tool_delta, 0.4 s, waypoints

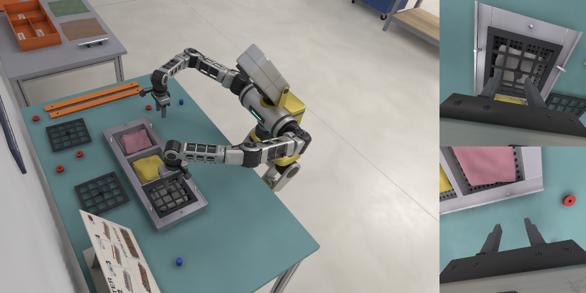R -186 1145 1282, 0 100 0, -55 0 84, 48. L -86 1159 856, 0 100 0, -84 0 -54, 50. Base. Camera 1267, 7 73 68, 100 -9 0

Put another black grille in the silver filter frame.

R500500500 L550355469500500500500
